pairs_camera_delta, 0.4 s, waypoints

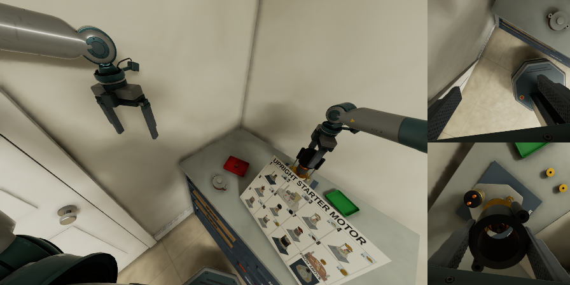R 477 81 709, 0 74 68, -33 64 -70, 78. L -274 -37 509, 0 74 68, 98 14 -16, 128. Base. Camera 1608, 0 -73 -68

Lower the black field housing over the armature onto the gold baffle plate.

R: position x=-1 y=+19 z=+16 rotation rx=+0.0 ry=+0.0 rz=+0.0 grip=-10 | L: position x=+0 y=+0 z=+0 rotation rx=+0.1 ry=+0.0 rz=+0.0 | base forward=+0 left=+0 turn_left=+0.0
